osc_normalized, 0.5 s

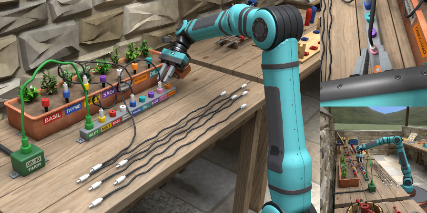R 707 -107 889, -5 72 -70, 100 8 1, 22. Camera -297 969 1527, 61 -65 -46, -72 -69 1

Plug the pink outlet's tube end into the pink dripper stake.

[0.002, -0.300, 0.547, 0.018, -0.270, 0.258, 0.60]
